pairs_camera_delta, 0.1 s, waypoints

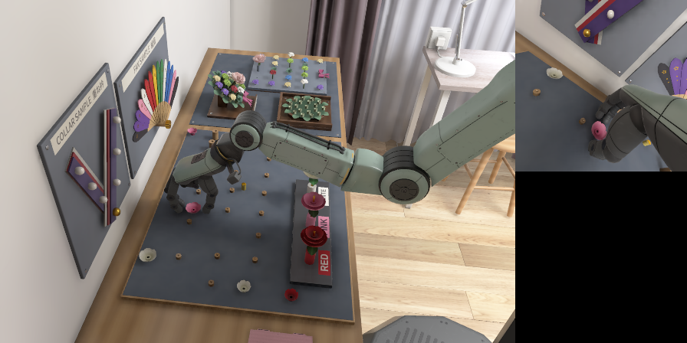R -159 84 1122, -7 78 63, -99 -14 7, 46, tips 19 23 148, 31 89 150, 8 89 150, -13 49 79. Base. Camera 809, 4 -78 -63

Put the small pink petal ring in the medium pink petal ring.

position x=+0 y=-1 z=+0 grip=-17 thumb thumb_x=+0 thumb_y=+10 thumb_z=+0 index index_x=+0 index_y=-10 index_z=+0 middle middle_x=+0 middle_y=-11 middle_z=+0 ring ring_x=+0 ring_y=+0 ring_z=+0 | base forward=+0 left=+0 turn_left=+0.0
